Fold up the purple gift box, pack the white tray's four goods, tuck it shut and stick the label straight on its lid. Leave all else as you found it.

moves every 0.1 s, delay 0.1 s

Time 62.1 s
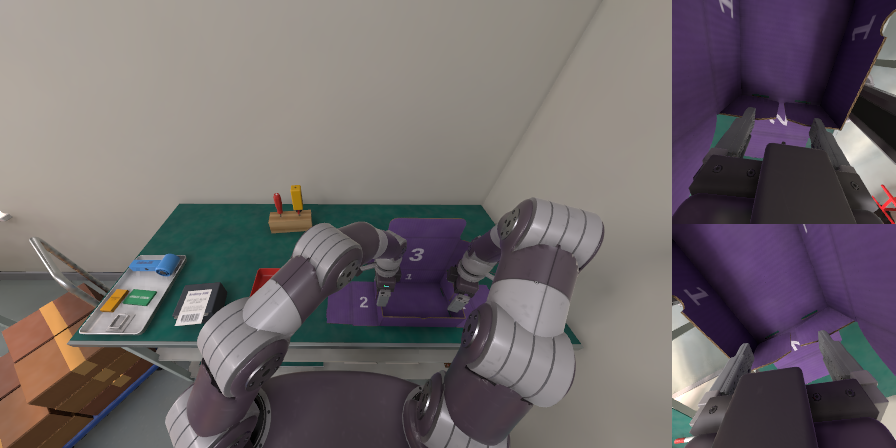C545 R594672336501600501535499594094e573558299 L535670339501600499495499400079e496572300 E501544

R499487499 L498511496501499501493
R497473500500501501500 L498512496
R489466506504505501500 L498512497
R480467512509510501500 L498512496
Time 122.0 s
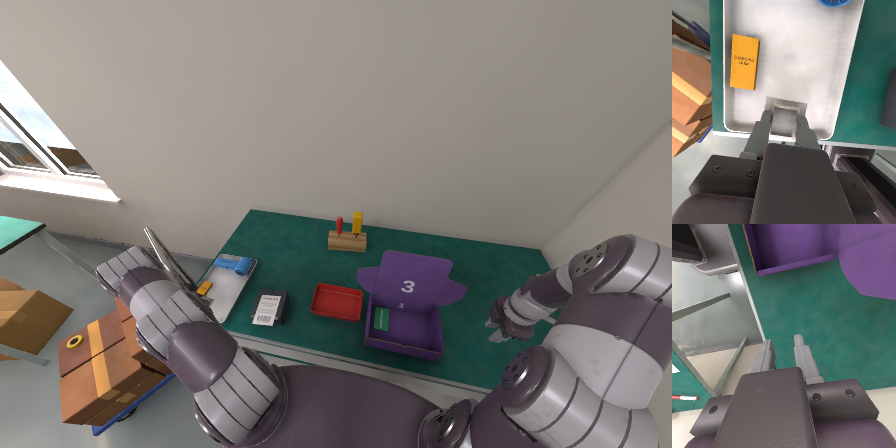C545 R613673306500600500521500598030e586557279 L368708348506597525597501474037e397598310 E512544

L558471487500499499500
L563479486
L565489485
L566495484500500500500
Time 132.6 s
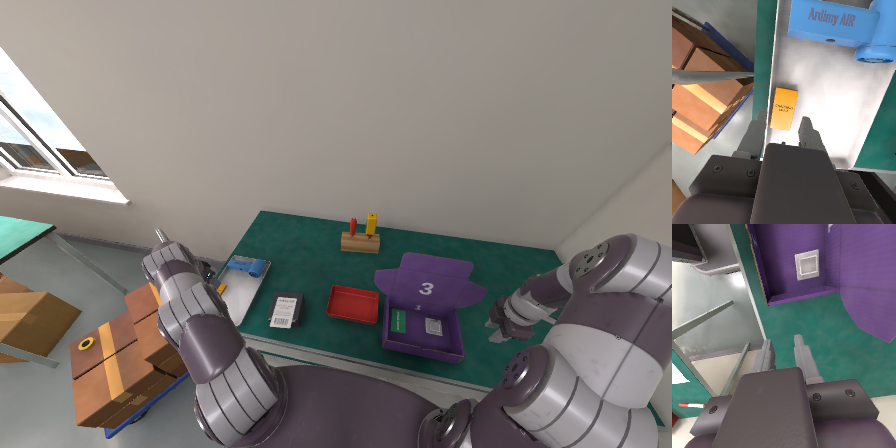C545 R612673306500600500521500598030e586557279 L370709368504599515597500476047e405608321 E512544

hold
hold
hold
L500499499500500500497
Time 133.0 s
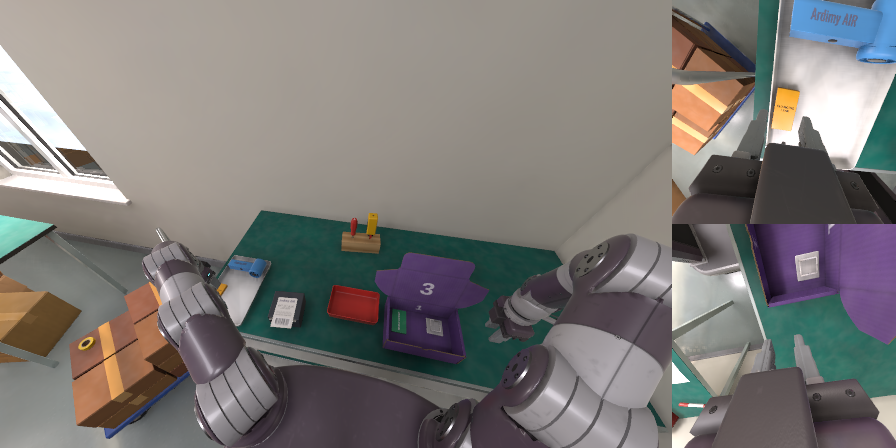C545 R612673306500600500521500598030e586557279 L370708368504599515597500476047e405608321 E512544

hold
L500499499500500500497
hold
L501498499500500500497
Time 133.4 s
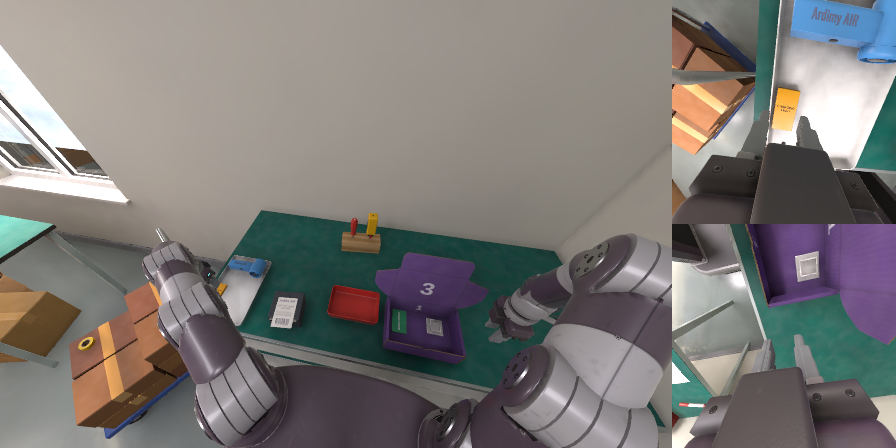C545 R613673306500600500521500598030e586557278 L370709368504599515597500476041e405608321 E512544

hold
L500499499500500500497
hold
L501499499500500500497
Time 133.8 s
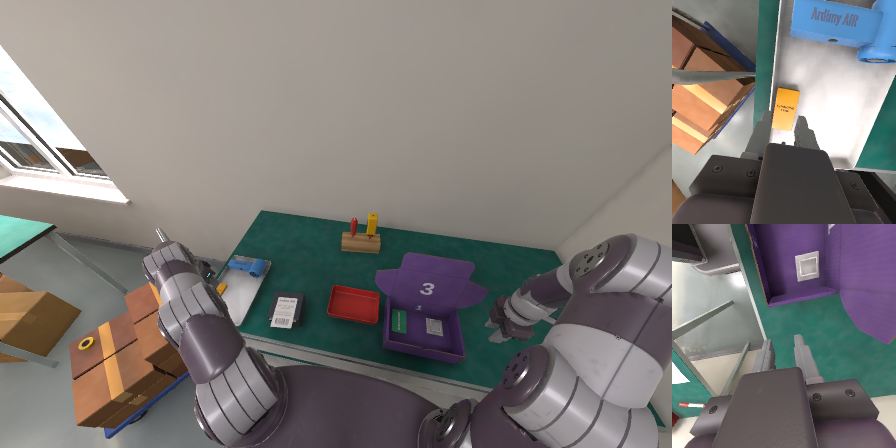C545 R612673306500600500521500598030e586557279 L370709368504599515597500476035e405608321 E512544

hold
L501498499501500500497
hold
L500499499500500500497
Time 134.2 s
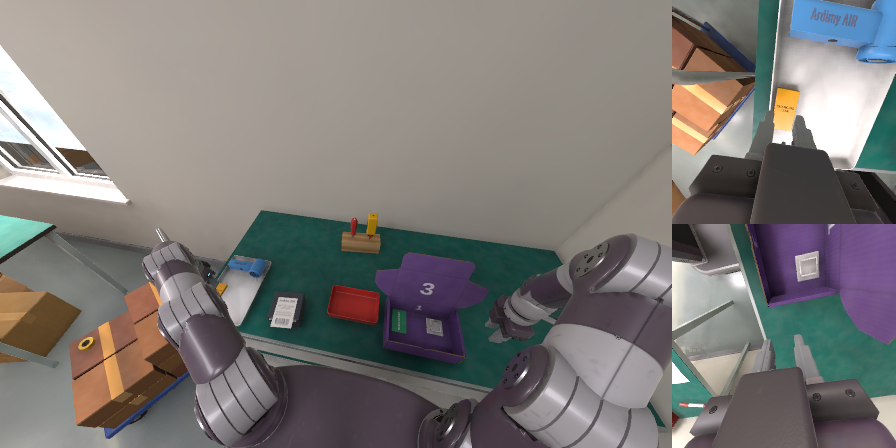C545 R612673306500600500521500598030e586557278 L370708368504599515597500476029e405608321 E512544

hold
L501499499500500500497
hold
L501498499500500500497
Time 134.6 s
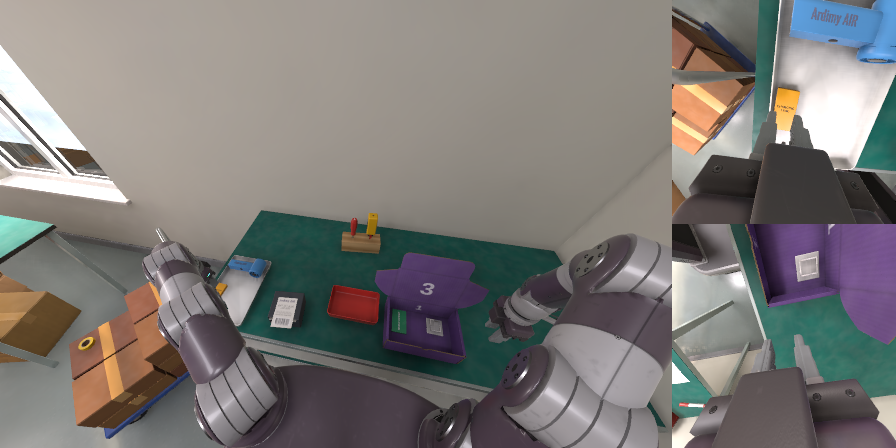C545 R612673306500600500521500598030e586557278 L370709368504599515597500476023e405608321 E512544

hold
L500499499500500500497
hold
hold
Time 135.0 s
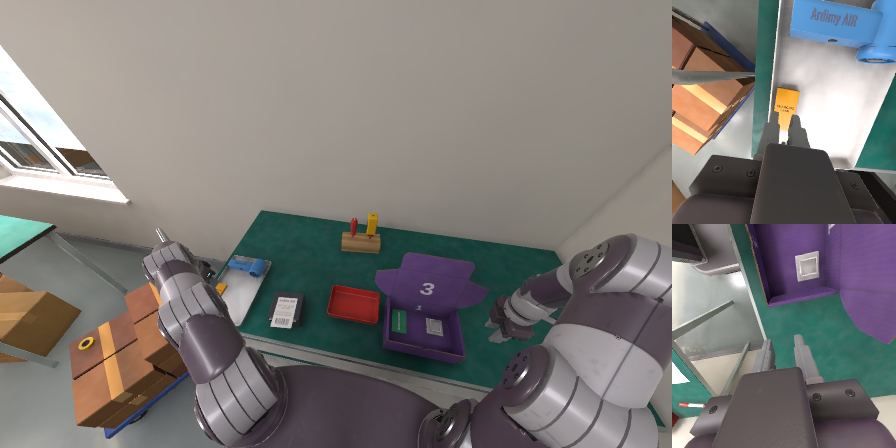C545 R612673306500600500521500598030e586557279 L370709368504599515597500476017e405608321 E512544

L502512498
L505530497
L506533496
L503521498
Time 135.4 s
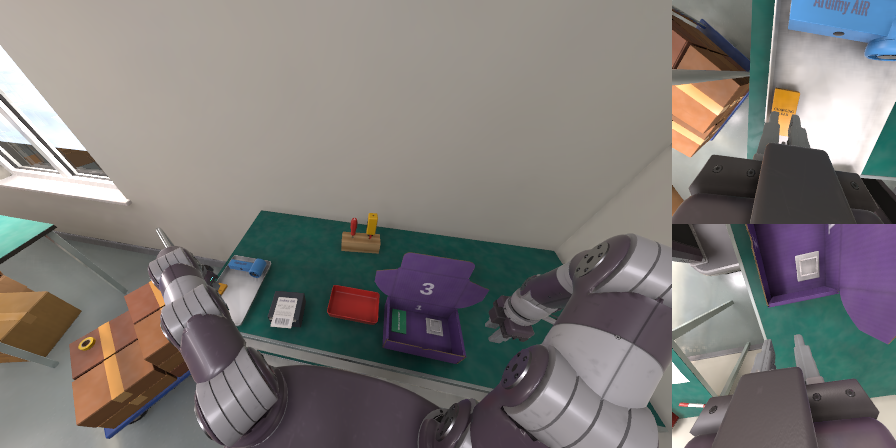C545 R612673306500600500521500598030e586557279 L371717368505599515597499475017e405613321 E512544

L501511499
L501507499
L504503498
L510502495
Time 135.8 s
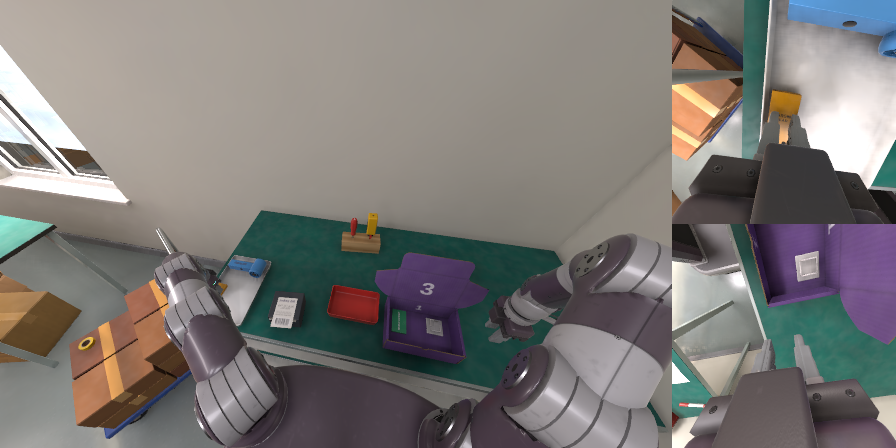C545 R612673306500600500521500598030e586557279 L371721368504599515597500476016e405619321 E512544

L514502494
L515502493
L511502494
L505501496
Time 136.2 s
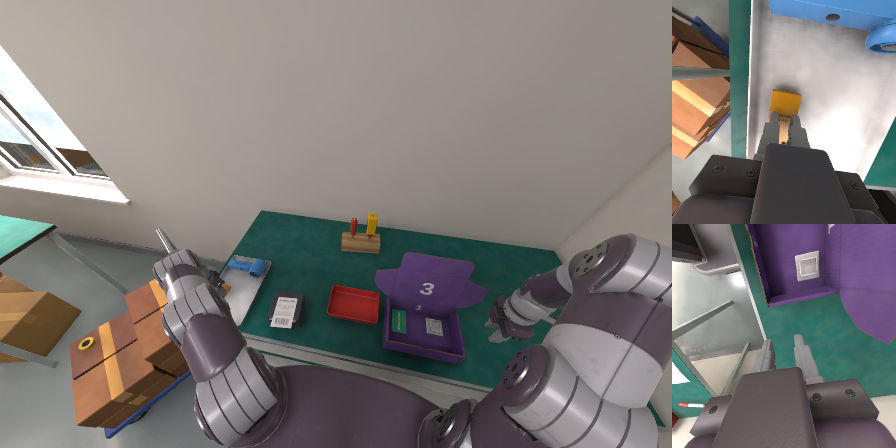C545 R612673306500600500521500598030e586557279 L376721366504599515597500476017e406615322 E512544

L502489498
L500473499
L500472499
L501484498
